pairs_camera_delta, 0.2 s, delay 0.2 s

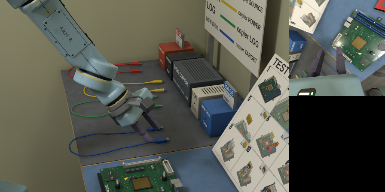R 8 93 1096, 60 75 28, -45 61 -65, 33. Camera 723, -1 -88 -47

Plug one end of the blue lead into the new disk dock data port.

position x=+3 y=+0 z=+51 rotation rx=-5.3 ry=-9.0 rz=-10.3
